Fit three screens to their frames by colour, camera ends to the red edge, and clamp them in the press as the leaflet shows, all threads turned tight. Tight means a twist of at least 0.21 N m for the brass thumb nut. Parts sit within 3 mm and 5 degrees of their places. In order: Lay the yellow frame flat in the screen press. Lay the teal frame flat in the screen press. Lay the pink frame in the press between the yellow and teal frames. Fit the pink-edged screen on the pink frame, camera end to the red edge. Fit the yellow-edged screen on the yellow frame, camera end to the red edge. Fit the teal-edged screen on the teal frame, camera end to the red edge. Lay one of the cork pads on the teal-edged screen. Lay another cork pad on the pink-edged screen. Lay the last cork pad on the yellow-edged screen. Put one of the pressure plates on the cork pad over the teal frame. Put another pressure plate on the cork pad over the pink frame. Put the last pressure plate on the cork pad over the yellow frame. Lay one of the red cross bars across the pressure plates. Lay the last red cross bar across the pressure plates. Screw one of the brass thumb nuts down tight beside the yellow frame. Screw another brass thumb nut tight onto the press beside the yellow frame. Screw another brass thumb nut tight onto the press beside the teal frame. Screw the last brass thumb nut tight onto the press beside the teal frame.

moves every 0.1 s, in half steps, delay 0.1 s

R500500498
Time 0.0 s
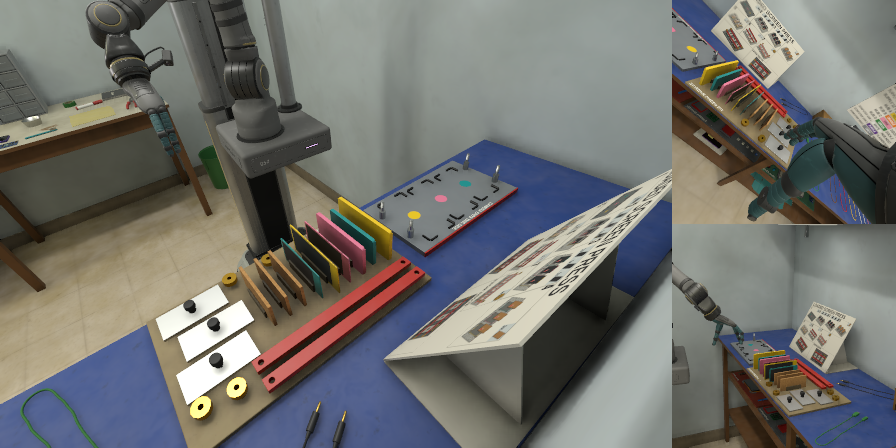C540 R411566399500600500552500415081t513490603i518589604m503590605e430497487

B502505503
B507517512
B512532522
B515541528
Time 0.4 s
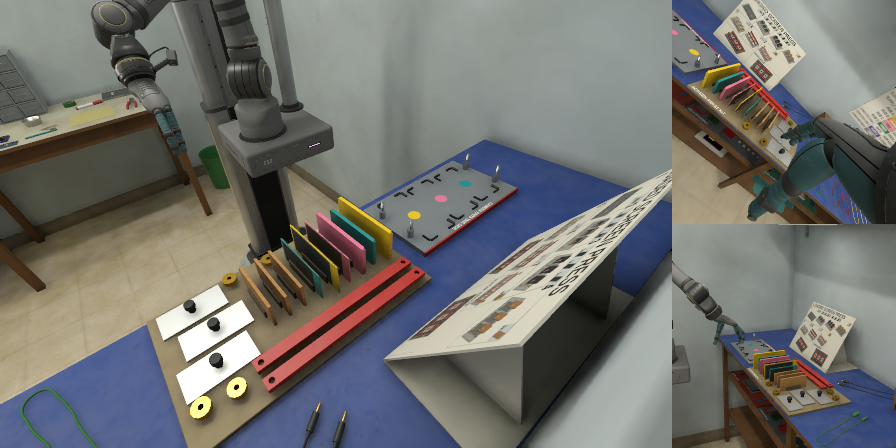C540 R420566400500600500555500416081t513490603i518589604m503590605e437497488

B515539526
B511528519
hold
hold
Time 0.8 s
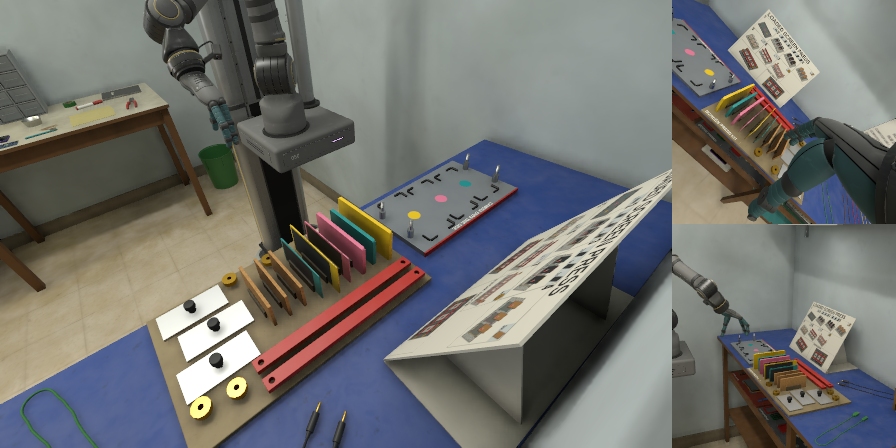C540 R439566403500600500559500420081t513490603i518589604m503590605e449497491

R494500498
hold
hold
hold
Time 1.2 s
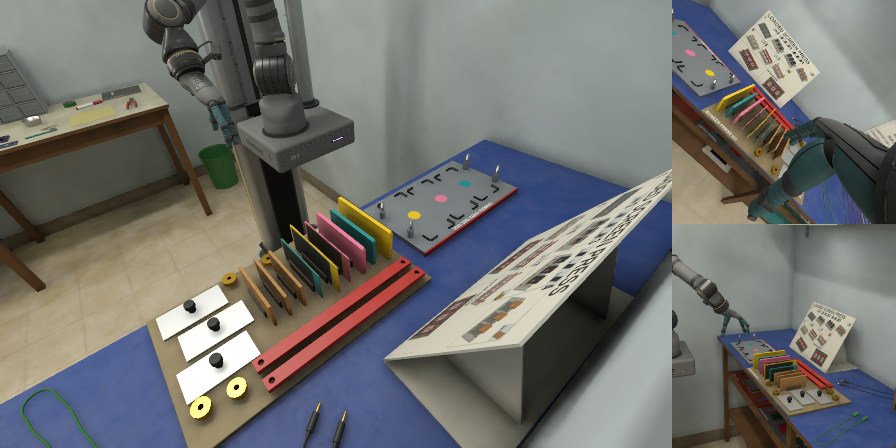C540 R438566403500600500559500419081t513490603i518589604m503590605e449497491

hold
hold
hold
Ri501500500m501500500
Ri502500500
Rm502500500
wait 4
R516502497498508500500t500503501i500494501m500496500
R532506495496518500500t500509501i500488501m500491500
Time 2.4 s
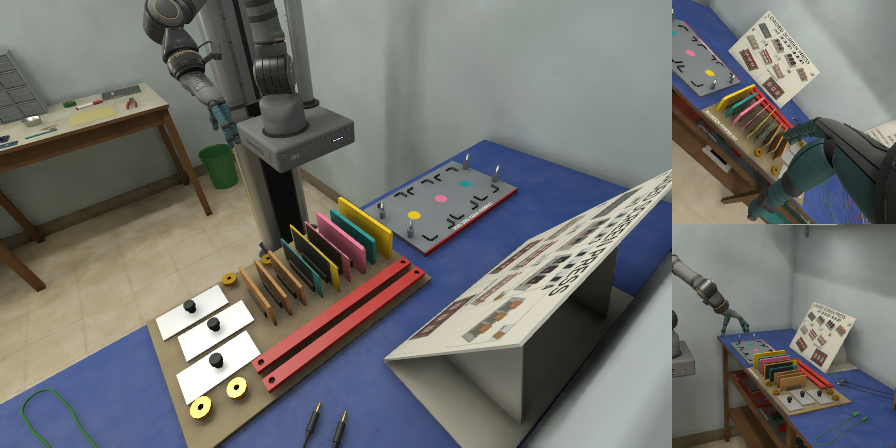C540 R438566403500600500559500419081t513490603i520589604m505590605e449497491

R554512492494530500500t500511501i500486501m500488500
R566514489494538502500t500512500i500488500m500488500
R576516489492542502500t500511500i500489500m500488500
R578516489492542502500t500511500i500489500m500488500
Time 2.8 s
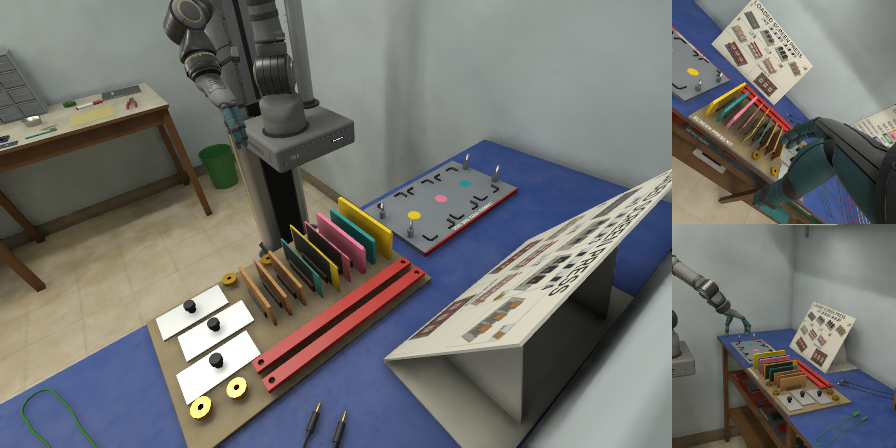C540 R447568401499600497544498410060t513502605i520573606m505576605e451498498

R578516489492544500500t500513500i500489500m500488500
R578516489492544500500t500512500i500488500m500488500
R580516488490544500500t500511500i500489500m500488500
R580514488490544500500t500510500i500494500m500492500
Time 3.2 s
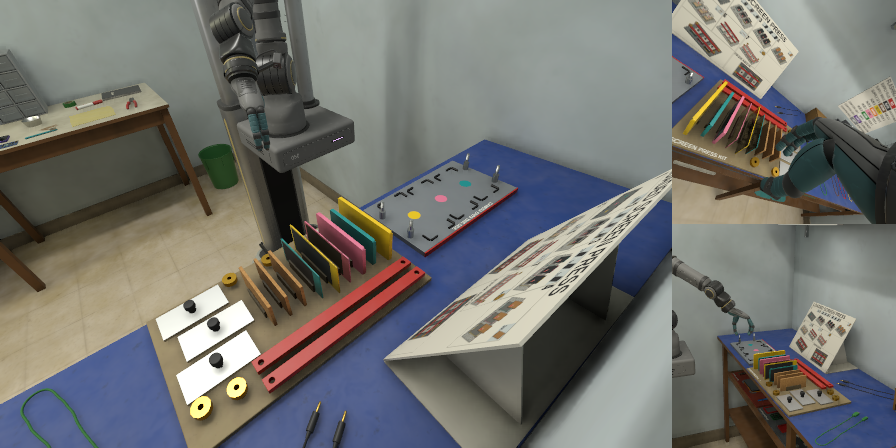C540 R460571399496600493519494402032t513516605i520559606m505562605e456498501

R579514486490544500500t500503500i500496500m500495500
R579514486492544498500t500504500m500496500e592516496
R581516486492544500500t500502499i500497499m500498499e604526495
R582518488492544500500t501511497i500494498m500495498
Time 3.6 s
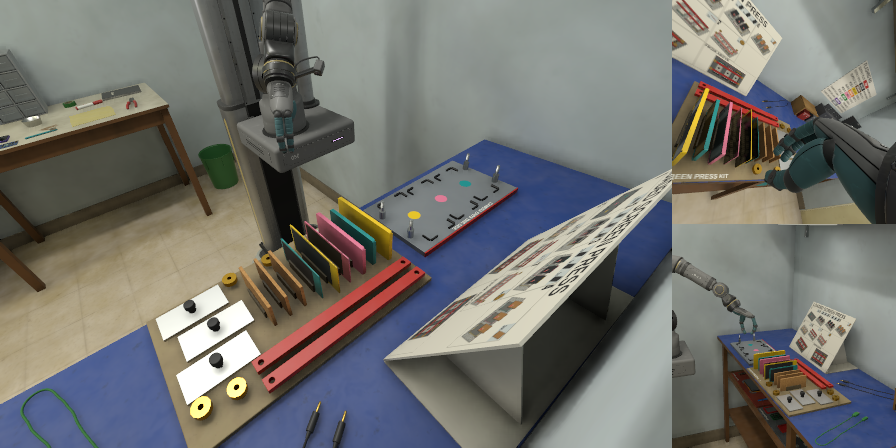C540 R473573397493599488493488401019t513522605i520554606m505554605e471501501

R582520488492544500500t500501500i500499500m500499500
R580520488492544500500t500506498i500498499m500497499
R580520488492544500500t499497501i500503501m500502501
R579520486492544500500
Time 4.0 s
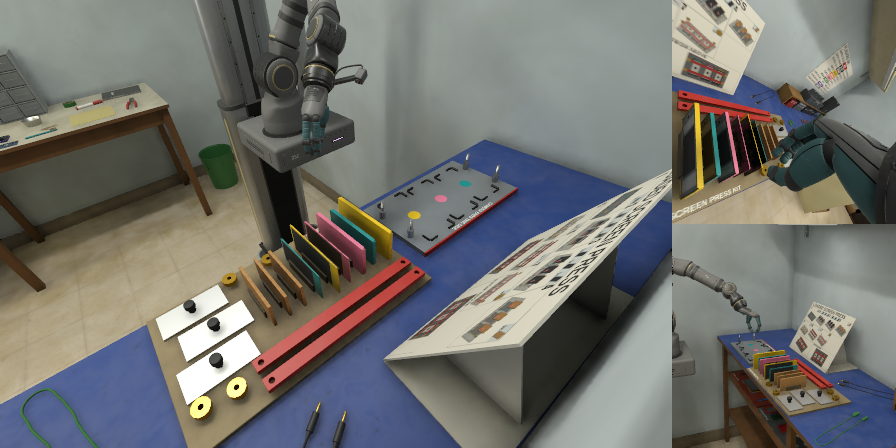C540 R487576395489598486467483407011t513528603i520550605m505552604e490510500

R579518486492542500500m500502501
R577518487492542500500
R578516489492542500500
R575518487492544500500
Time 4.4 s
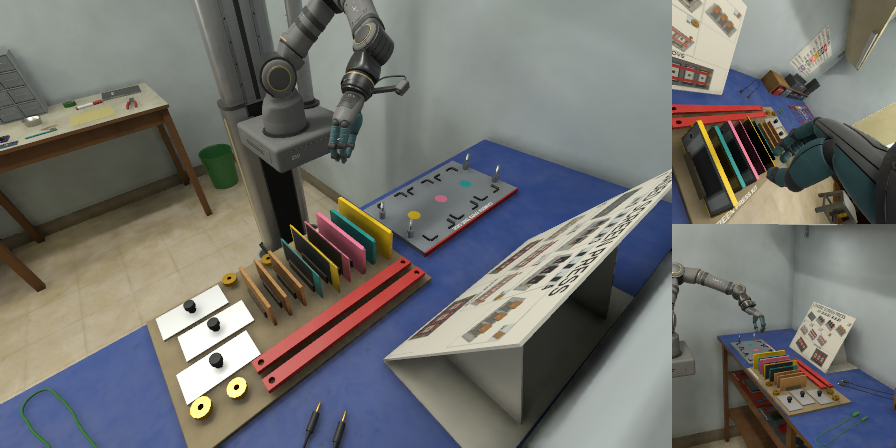C540 R501579393484598484444478420015t512525604i520553605m505553605e504523496

R563524477492542500500
R545532468492540500500
R510536462494528500500
R482536461498516500500
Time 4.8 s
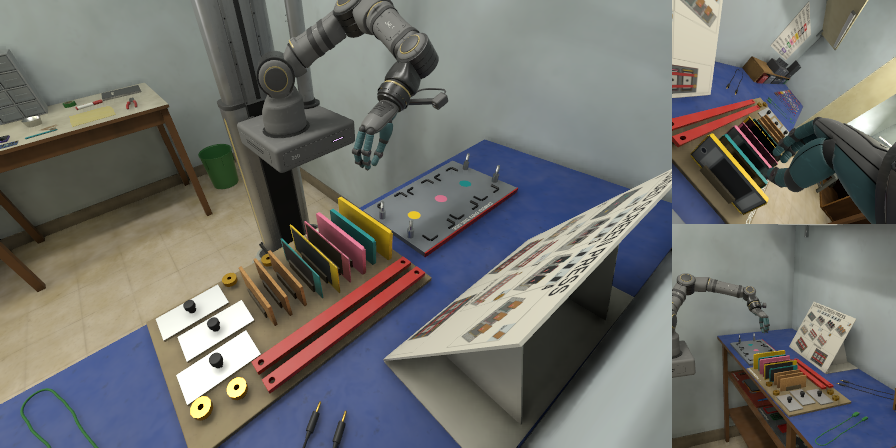C540 R511584389480597484426474438016t512525604i520553605m505553605e512535486

R469526467
R473516477
R481508487
R488504493
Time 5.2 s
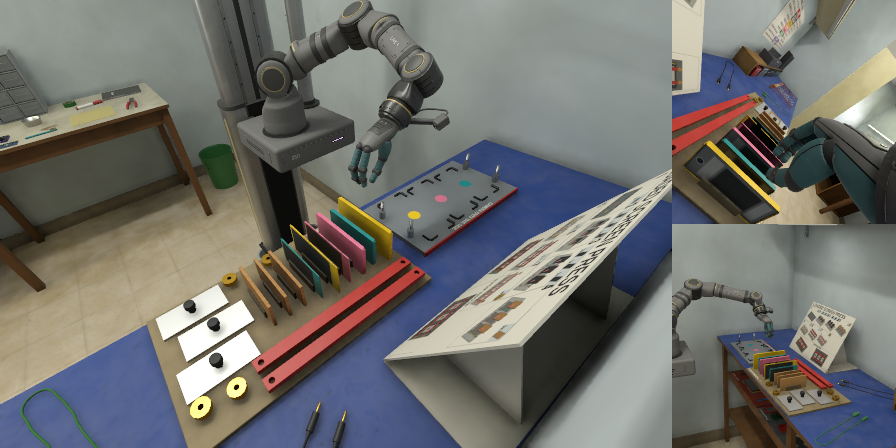C540 R507588384479597485423474442016t512525604i520553605m505553605e512537482

R494502494
hold
R498500498
hold
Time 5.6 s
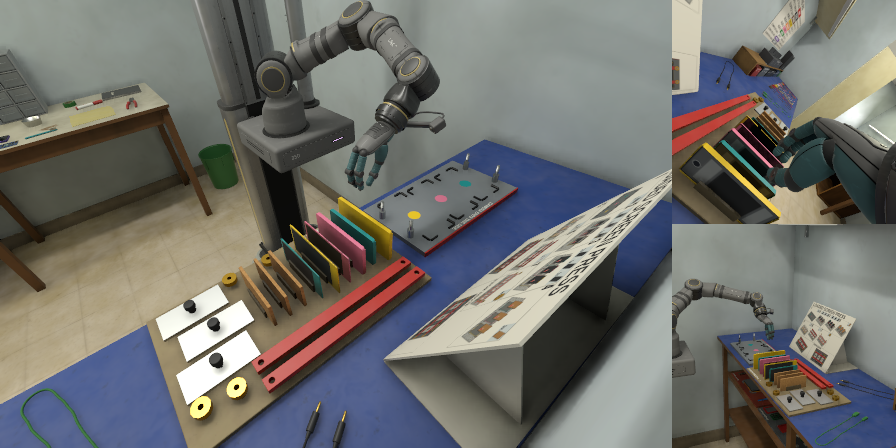C540 R506589383479597485423474442016t512525604i520553605m505553605e512538482

hold
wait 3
R498520496
R496542494
R494560494
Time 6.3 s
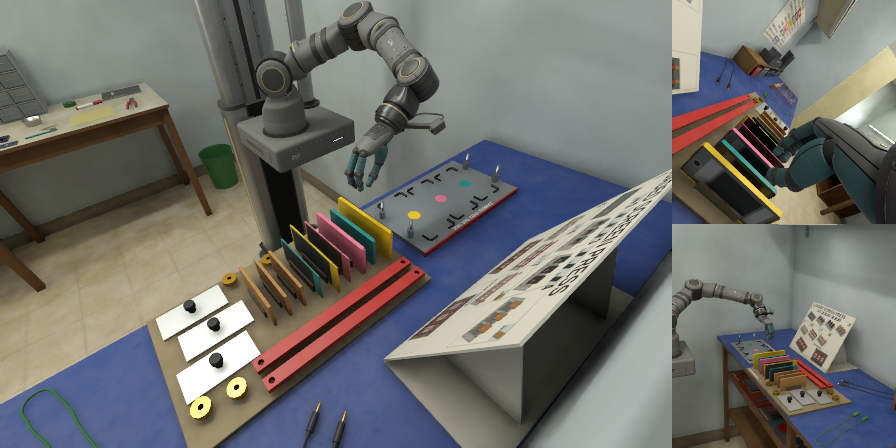C540 R506592383479597485423474442016t512525604i520553605m505553605e513539482

R494564494500502498500
R496560496
R498556498
R498550500
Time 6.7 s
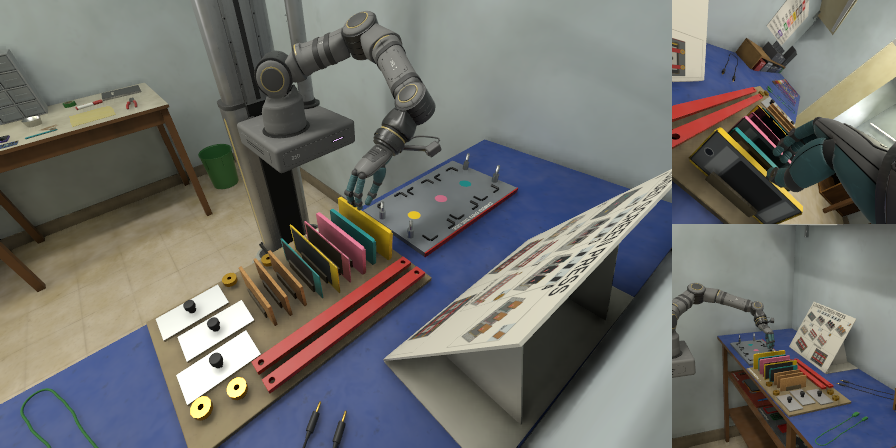C540 R505602382479597485422474442016t512525604i520553605m505553605e514544480

R498544500
R498528498
hold
hold
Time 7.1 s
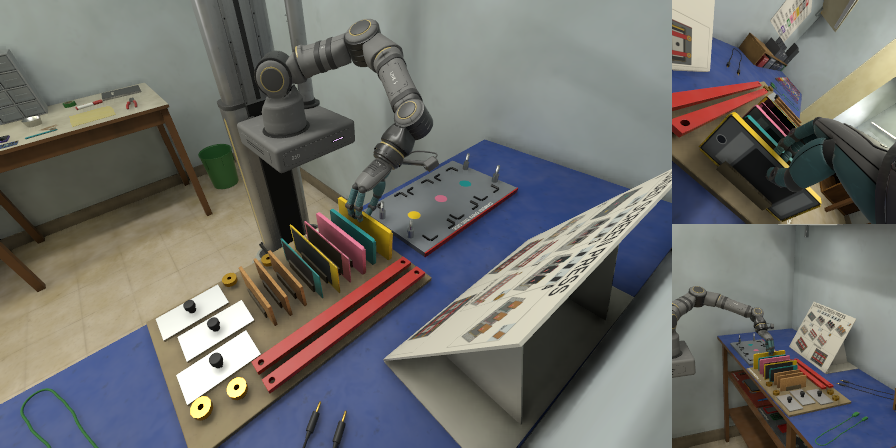C540 R505608382479597485422474442016t512525604i520553605m505553605e515547480

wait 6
Rt500504500i500495500m500495500
hold
Rt500504500i500494500m500495500
Rt500504500i500494500m500495500
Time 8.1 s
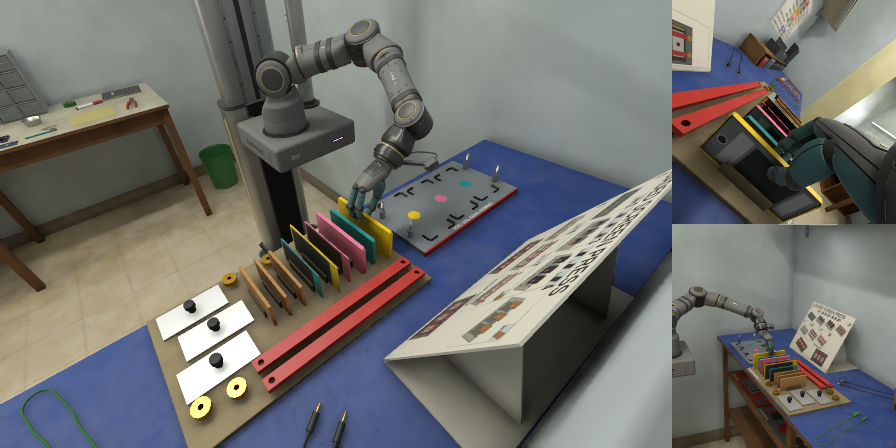C540 R505608382480597485422475442009t512528604i520549606m505549605e515547480

Rt500504500i500494500m500495500
Rt500502500i500494499m500495499
Rt500502499i499497499m500499499
Rt501508497i499496498m500497498
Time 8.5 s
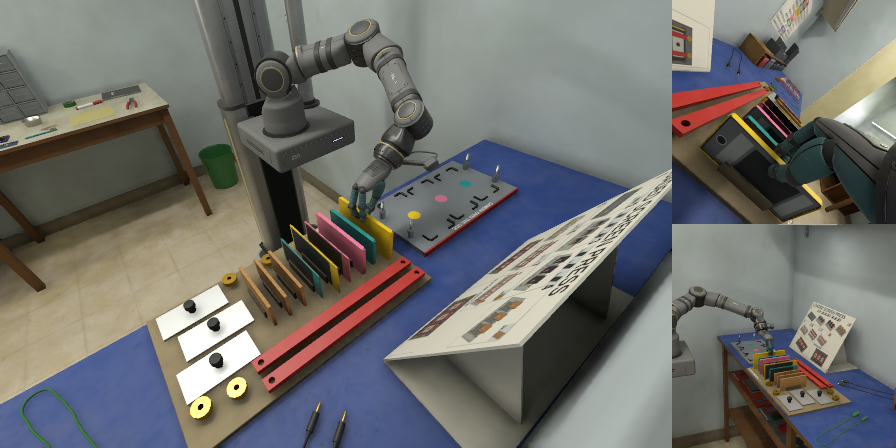C540 R505608382480597485422474442004t512529605i521545606m506545606e515547480

Rt502514495i498495497m499496497
Rt502514495i498493497m499495497
Rt502514495m499494497
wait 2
R498474498
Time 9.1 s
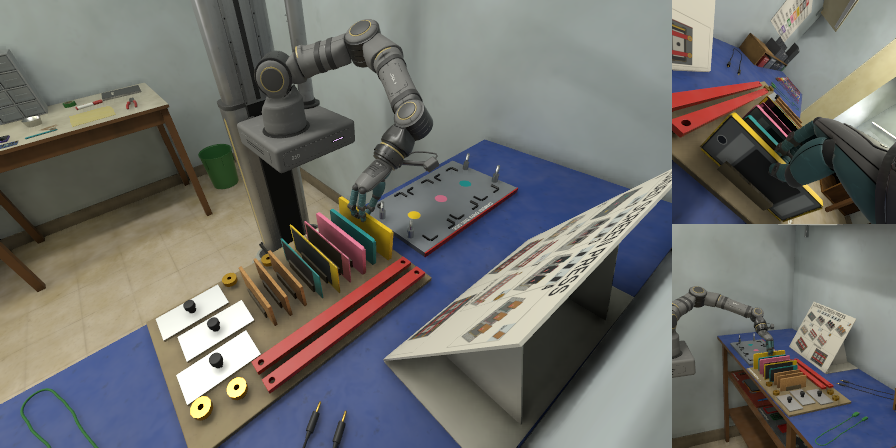C540 R505608382480597485422475442002t513531604i520545606m505545605e515547480

R498448498e492470502
R498422498e488458507
R500414500e486456507
R502418502506500492500e480448501
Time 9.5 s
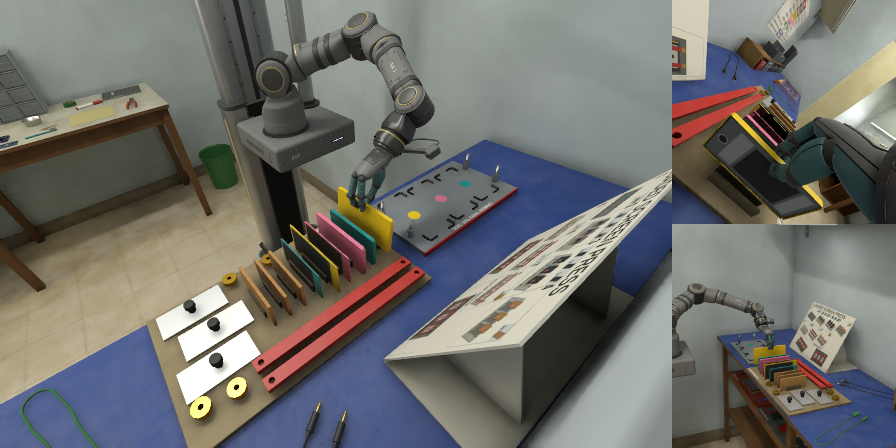C540 R505598382480597485422475442002t513531604i520545606m505545605e513541480

R506430504511500483500
R510458506521500473500
R512484505525500467500
R516500505528500465500
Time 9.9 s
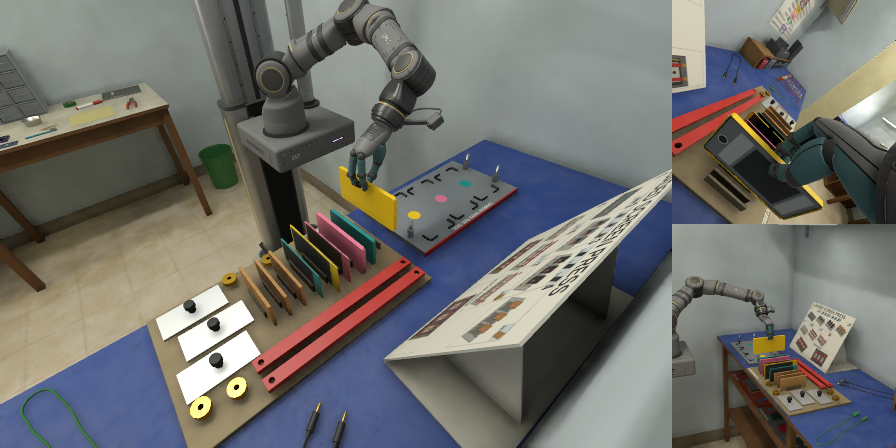C540 R508589383493600494420491441002t513531604i520545606m505545605e508532478

R516506507528500463500
R516506507528500463500
R514508507528500463500
R516506505528500463500
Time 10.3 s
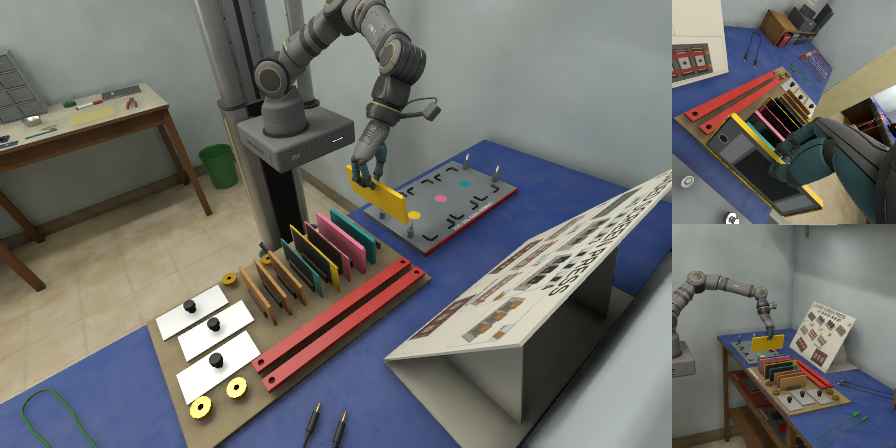C540 R511590385515598511421519441002t513531604i520545606m505545605e503526472

R516508507528500463500
R516508507528500461500
R514508507526500461500e483498469
R514508507526500461500e493510470
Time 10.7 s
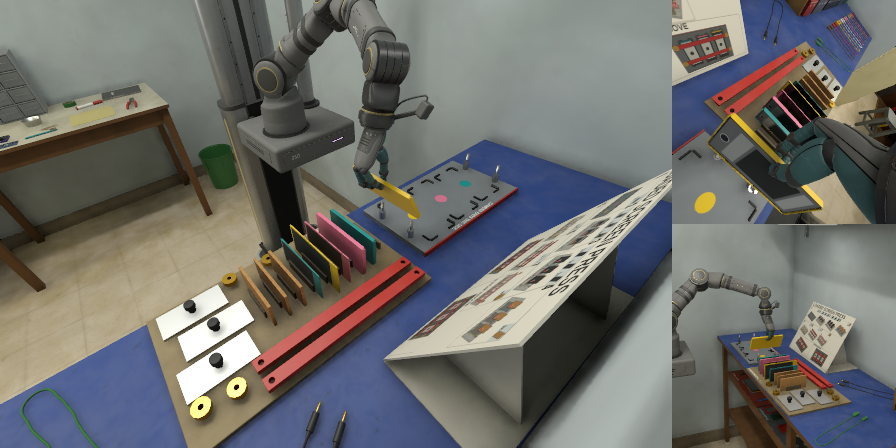C540 R515592387536589527429545447002t513531604i520545606m505545605e498523466

R516510507528500463500t501513495m500495498e501522470
R516510507528500463500e500524466
R516510507528502463500e500528464
R516510507528502463500e496526464
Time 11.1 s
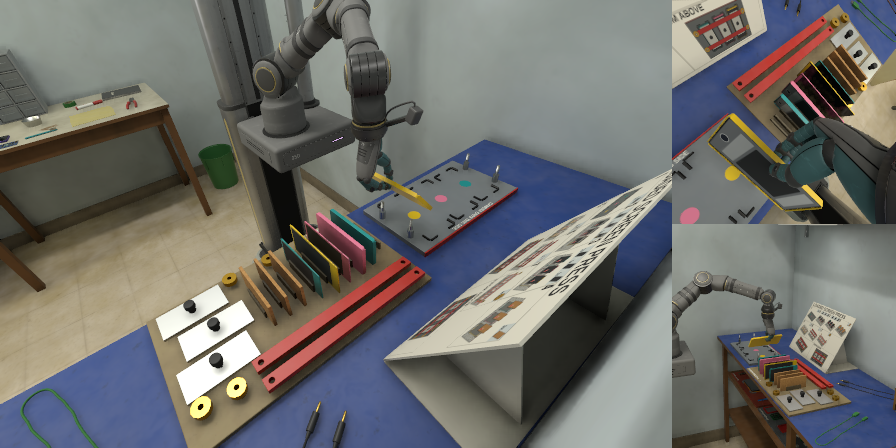C540 R519593389555573541441568457002t512531604i520545606m505545605e498527461

R518514509528500463500e494528464
R525530513526500465500e501536468
R531548517523500467500e511546475
R535562518517500477500e515546485
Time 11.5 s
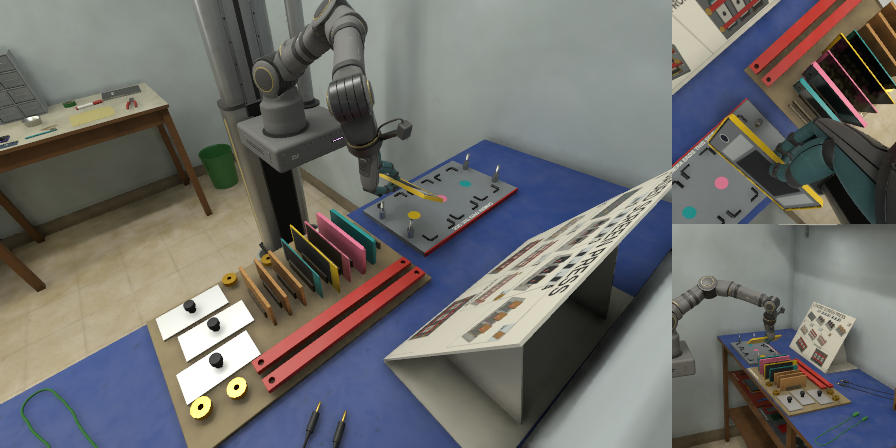C540 R524597392568553551457585469002t512531604i520545606m506545605e498533455

R533566519
R527554515
R519538511
R510520506
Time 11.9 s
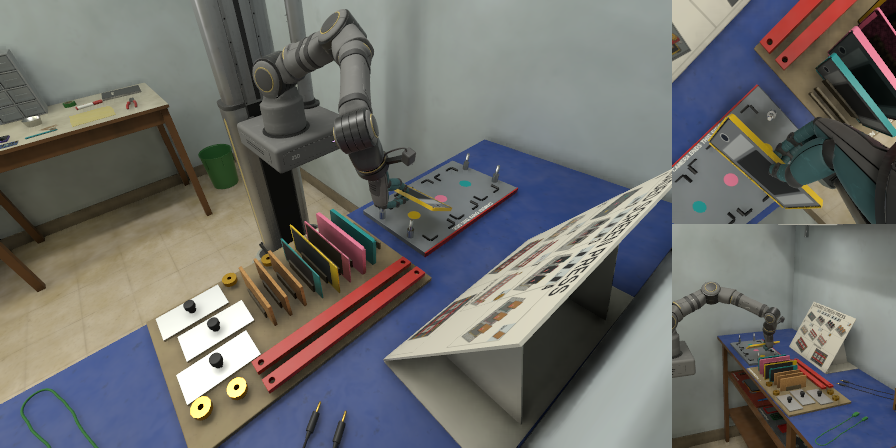C540 R529607395571547553462588472002t512531604i520545606m506545605e501539454

R504512504
hold
hold
hold
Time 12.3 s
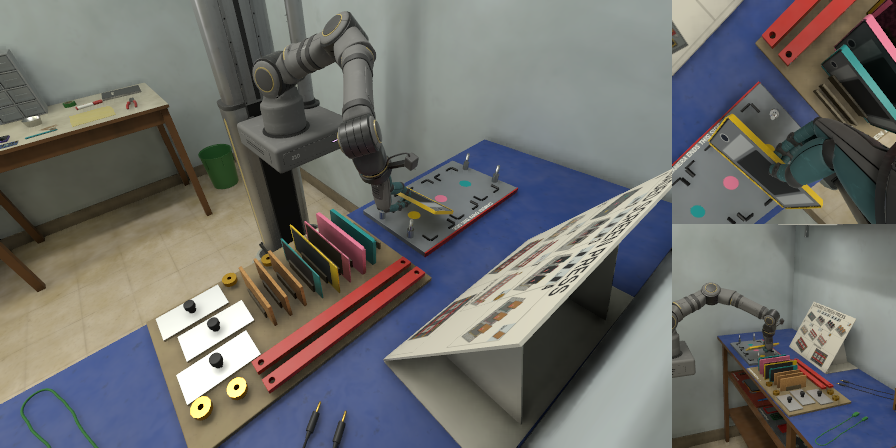C540 R530609395571547553462588472002t512531604i520545606m506545605e501539455

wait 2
R502514500502502500500
R506530502
R508540504504502502500
R506536504
R502526504502502502500
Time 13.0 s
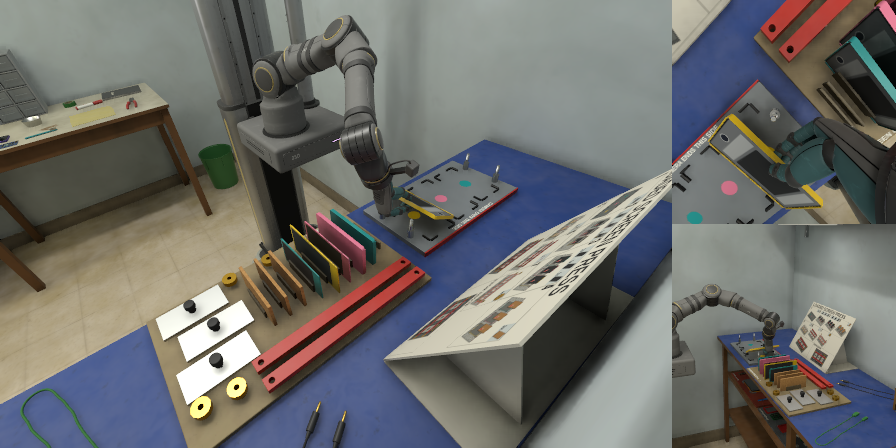C540 R531614396571547553461588474002t512531604i520545606m506545605e502543454

R500518502498502504500
R500510500492502510500
R498510498485500519500
R498510500479500527500
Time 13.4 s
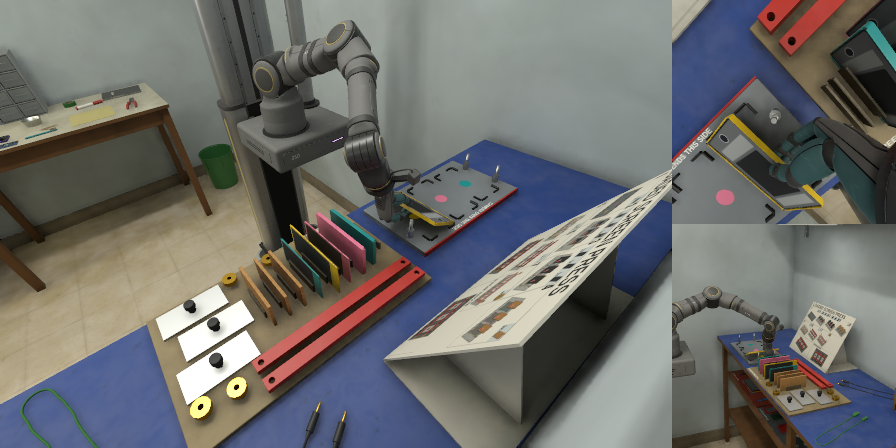C540 R531617396569551551457586473002t512531604i520545606m506545605e504544455

R500510500477500531500
R500510500479500529500
R500508500483500523500
hold
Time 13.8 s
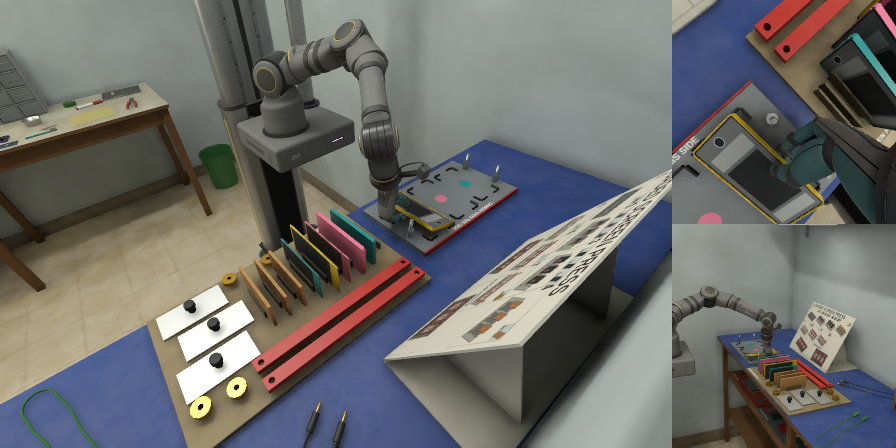C540 R530620395559568544444574463002t512532603i520546606m506547606e508545462

R500502500494500506500
hold
Rt501511497i498490496m499492496
hold
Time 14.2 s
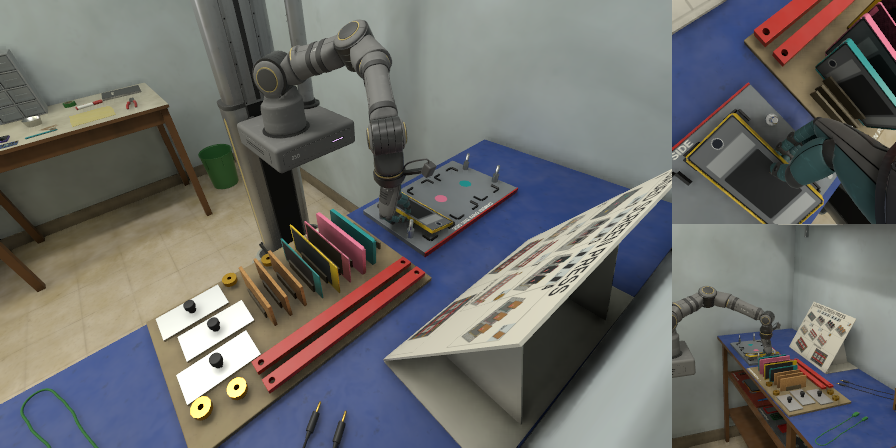C540 R530620395557571541441570460002t512532603i520546606m506547606e509545463

Rt500497500i499500500m501500500
Rt499491501i499500500m501500500
Rt499489502
Rt499489502i500499500m499499500
Rt499489501
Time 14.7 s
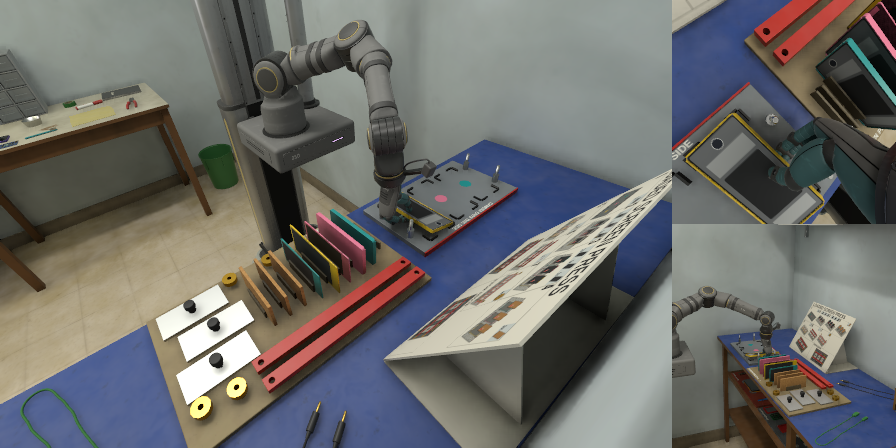C540 R531621395556571541441570460012t511523605i519547606m506547606e509545463

Rt499491500
Rt499492500
Rt498493499
Rt499494499
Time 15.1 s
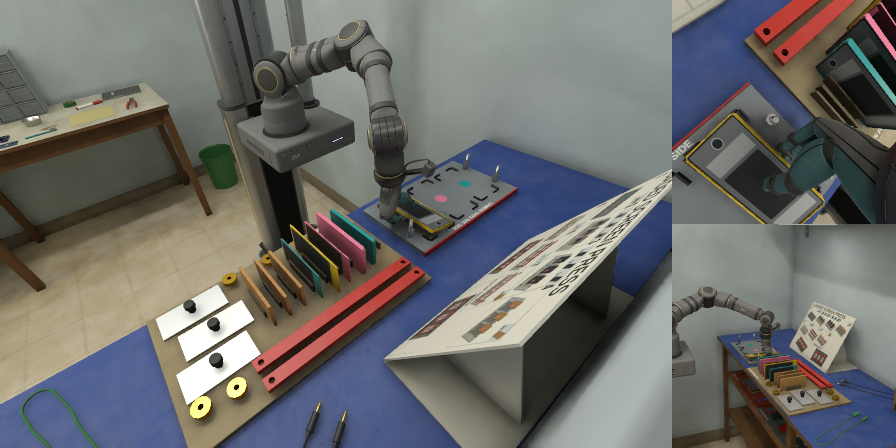C540 R531621395556572541441570460022t510513605i520547607m505547606e509545463

R500500500
Ri500499500
Ri500500499
Ri500500499
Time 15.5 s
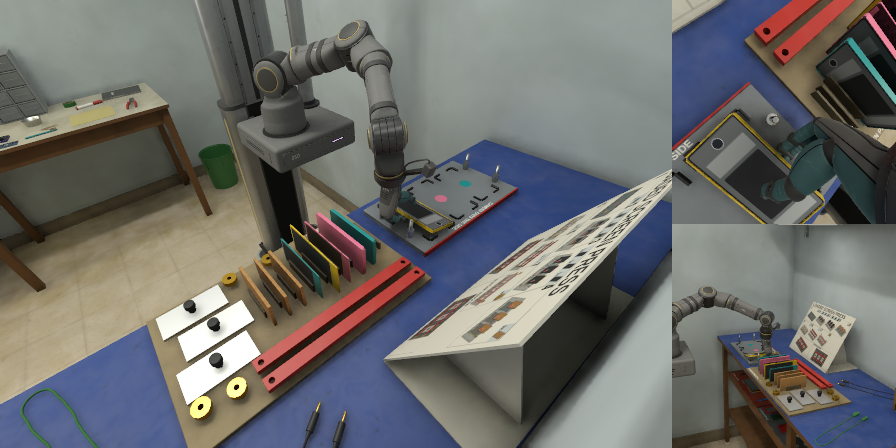C540 R531621395556572541441570460026t509508604i520547607m505547606e509545463

Ri500501500
R498498500498500502500i500500501
R500498500491500512500
R502498502481500527500i500499500
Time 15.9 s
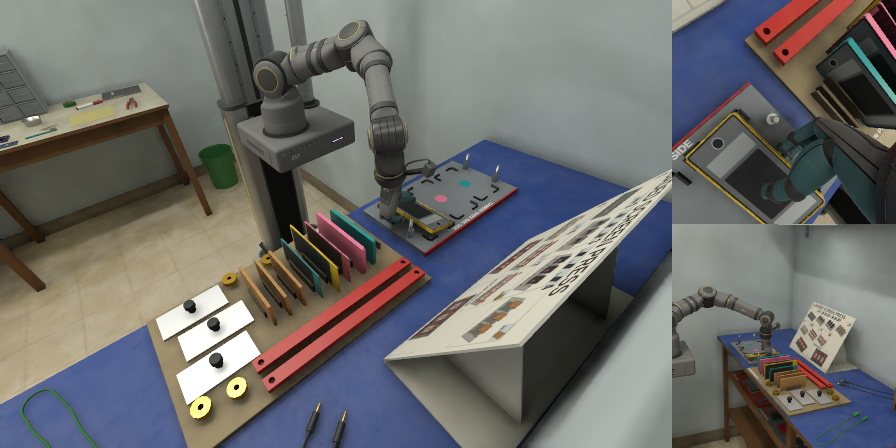C540 R531621395555573540439568459027t509508604i520549607m505547607e509545464

R504498502474500535500
R504498504472500539500e520508545
R504500504472500539500e514502541
R504500502472500537500e510498536
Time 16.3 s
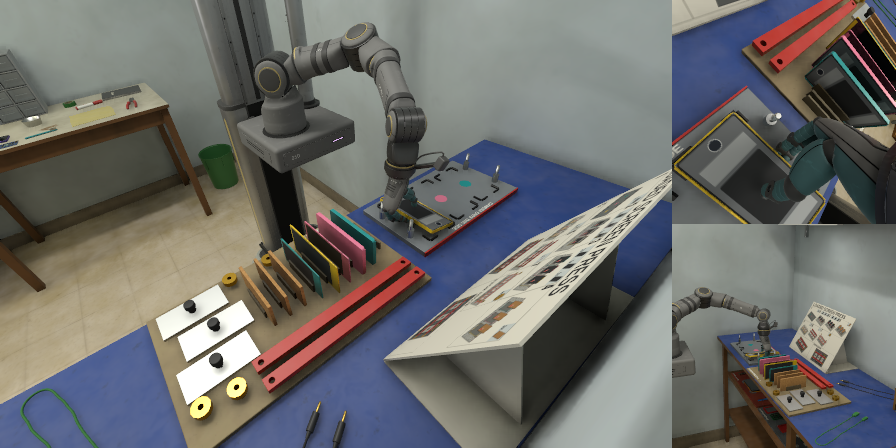C540 R531621396537589527427546450027t509508604i520548607m505547606e513547472

R502500502471500527500e510498538
R498500500473500517500
R492500498480500507500i500499500
R488500495486500501500i499500500
